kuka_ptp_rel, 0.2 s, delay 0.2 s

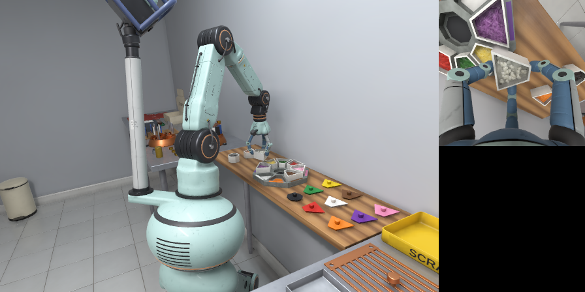R joints 19 11 119 6 40 -76, 367 -128 87, 1 0 -100, 60 80 1, 52, tips 0 -39 146, 34 21 146, -20 12 145. Torso joints 217. Camera -854 -420 512, 88 36 -29, 36 -93 -9

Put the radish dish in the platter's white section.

PTP_REL {A1 2.36, A2 -1.73, A3 3.08, A4 0.18, A5 -0.99, A6 18.55}
GRIP(37.0)
SET_index({index_x 0.5, index_y -0.5, index_z -0.9})
SET_middle({middle_x -0.2, middle_y 1.1, middle_z 0.3})
